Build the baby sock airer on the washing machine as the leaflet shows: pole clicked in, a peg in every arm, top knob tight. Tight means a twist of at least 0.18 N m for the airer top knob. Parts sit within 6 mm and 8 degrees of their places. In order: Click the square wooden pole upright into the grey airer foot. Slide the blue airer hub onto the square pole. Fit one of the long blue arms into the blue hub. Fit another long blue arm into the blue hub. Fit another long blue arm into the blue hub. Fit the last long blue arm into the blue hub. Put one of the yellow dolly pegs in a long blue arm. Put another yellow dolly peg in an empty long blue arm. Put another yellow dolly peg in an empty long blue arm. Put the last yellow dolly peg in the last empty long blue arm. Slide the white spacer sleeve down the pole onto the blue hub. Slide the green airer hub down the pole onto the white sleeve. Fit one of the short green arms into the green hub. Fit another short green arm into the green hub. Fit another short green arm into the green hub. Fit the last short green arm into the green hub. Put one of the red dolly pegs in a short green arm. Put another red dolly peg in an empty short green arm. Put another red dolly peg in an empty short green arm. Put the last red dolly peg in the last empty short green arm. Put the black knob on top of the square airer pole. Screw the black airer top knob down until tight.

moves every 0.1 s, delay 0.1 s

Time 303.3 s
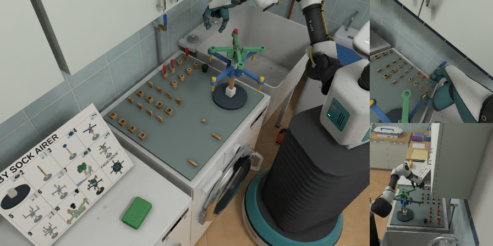C552 R529675505492599492412497548034t515522624i524571625m506572626r490540566l479539560e619653540

hold
hold
hold
R492501495500496499500
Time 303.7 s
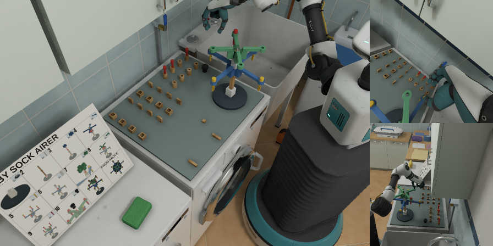C552 R528676504492599492412497548034t515522624i524571625m506572626r490540566l479539560e619653540

R481506489500491498500
R470514482499486496500
R464520478499483496500
R465527475499481495500
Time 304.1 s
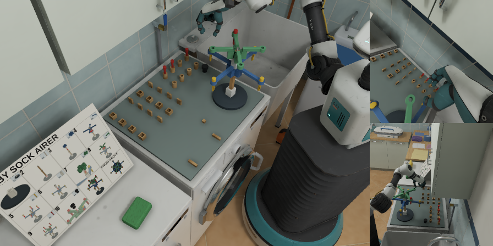C552 R521679501497600491408500538034t515522624i524571625m506572626r490540566l479539560e616647535

R469533473499481495500
R474539473499480495500
R478543474499480495500
R481546476500480495500
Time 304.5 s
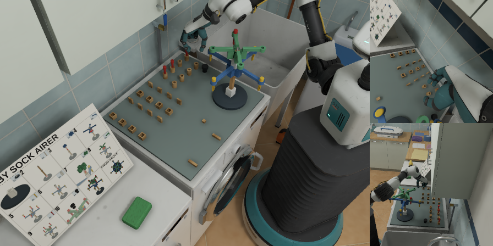C552 R508692490507599491401508512034t515522624i524571625m506572626r490540566l479539560e605638524

R483546479500481496500
R483542486500483498500
R483537495499484499500
R482529508500487500500
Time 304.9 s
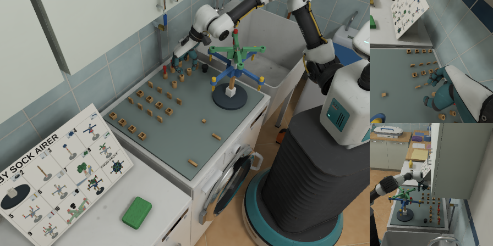C552 R501711483516599494402515486034t515522624i524571625m506572626r490540566l479539560e592637514

R481521519500489502500
R481516532501490503500
R482512543502491504500
R486508551503491505500
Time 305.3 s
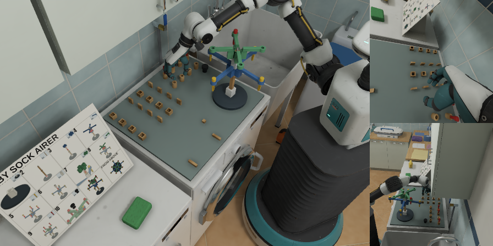C552 R493721490516599497406514470034t515522624i524571625m506572626r490540566l479539560e583643512

R490505554504491506500
R494503557504492507500
R496502556504492507500
R498504554504492507500
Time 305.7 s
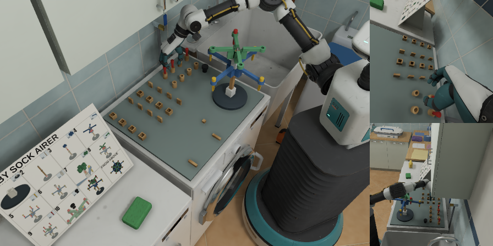C552 R487725512508600502409508459034t515522624i524571625m506572626r490540566l479539560e582653521

R498507548504493507500
R500508536503495506500
R501505522502496505500
R502501510
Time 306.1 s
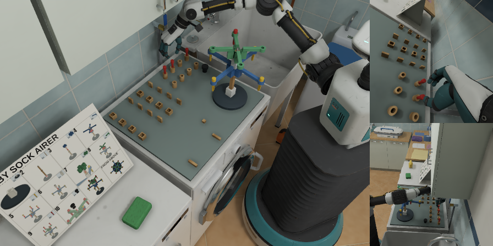C552 R485728532498600506413502451034t515522624i524571625m506572626r490540566l479539560e582661527

hold
hold
hold
hold
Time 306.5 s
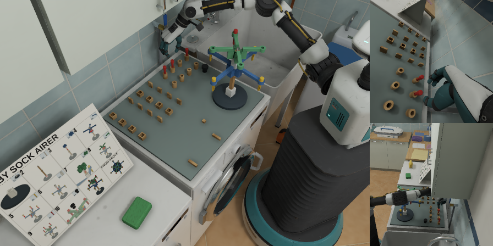C552 R484729534496600507414500449034t515522624i524571625m506572626r490540566l479539560e582662528

hold
hold
R505498498
hold
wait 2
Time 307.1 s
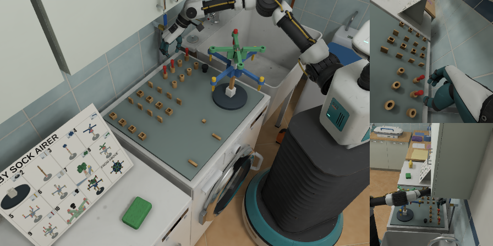C552 R485729534496600507414500449034t515522624i524571625m506572626r490540566l479539560e583662529

hold
R503507499
R503516499
R503522499
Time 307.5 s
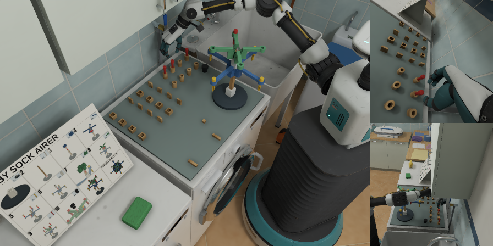C552 R485731534496600507414500449034t515522624i524571625m506572626r490540566l479539560e583662529

R502521499
R502518499
R503514499501500500500
R504507499
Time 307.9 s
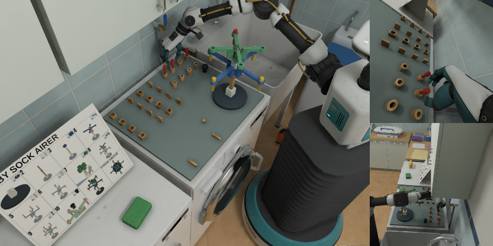C552 R484740534496600507414500449034t515522624i524571625m506572626r490540566l479539560e580665528

hold
hold
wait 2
Rt500505500i500496500m500494500
hold
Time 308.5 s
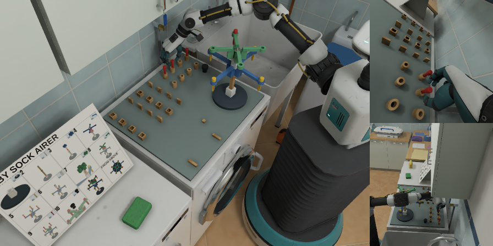C552 R485742534496600508414501449034t515522624i524571625m506572626r490540566l479539560e580666528

Rt500505500i500495500m500494500
Rt500504500i500495500m500494500
Rt500504500i500495500m500494500
Rt500504500i500495500m500494500
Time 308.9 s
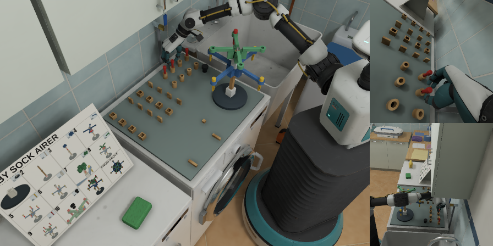C552 R485742534496600508414501449022t515528624i524565625m506564626r490540566l479539560e580666528

Rt500504500i500495500m500494499
Rt500504500i500495500m500494499
Rt500504500i500495500m500495500
Rt500502500i499499500m501500500
